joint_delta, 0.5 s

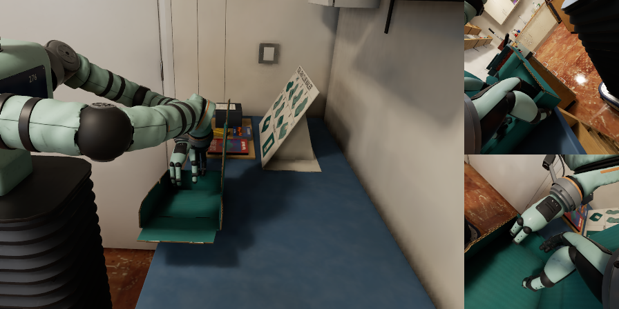R joints 89 25 -81 78 114 -69 0, 477 62 932, -2 -24 -97, 6 97 -24, 64, tips 13 3 104, 18 77 105, 4 82 106. L joints 42 48 -43 106 109 -77 -22, 413 107 884, 0 -7 -100, 3 100 -7, 5, tips 13 -32 104, 18 -50 105, 3 -49 104. Torso joints 267. Base. Camera 578 -764 1382, -1 91 -42, 100 2 2

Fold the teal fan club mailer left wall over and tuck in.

R531501503502531464524498t500500500i500500500m499495500 L548498454513463463583495t501486495i500506498m501505497 B500500500
